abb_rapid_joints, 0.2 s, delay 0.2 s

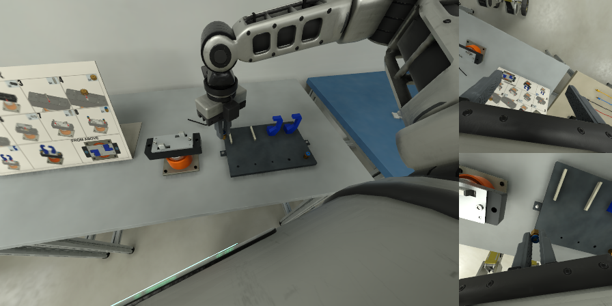R joints 104 39 -106 114 97 -79 -123, 389 -129 141, 0 0 -100, 27 -96 0, 13. L joints 2 142 16 78 141 -111 5, 325 392 495, 0 0 -100, 0 100 0, 110. Torso joints 455. Base. Head -23 54. Camera 107 -28 458, 54 -23 -81, -39 -92 0
T_ROB_R: MoveAbsJ [104.0,38.8,-106.3,114.2,97.1,-79.1,-122.7], vmax, fine, tool0;
T_ROB_R: g_MoveTo 13.3;
T_ROB_L: MoveAbsJ [2.0,141.6,15.7,78.3,141.0,-110.9,4.9], vmax, fine, tool0;
T_ROB_L: g_MoveTo 110.0;
Set_torso [455.4];
Set_base [0.0,0.0,0.0];
Set_head [-23.0,54.4];

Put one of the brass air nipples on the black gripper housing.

T_ROB_R: MoveAbsJ [102.1,24.9,-103.2,100.7,99.4,-79.8,-155.5], vmax, fine, tool0;
T_ROB_R: g_MoveTo 0.4;
T_ROB_L: MoveAbsJ [2.0,141.8,15.8,78.0,141.1,-111.1,4.9], vmax, fine, tool0;
Set_torso [454.0];
Set_head [-22.8,54.3];
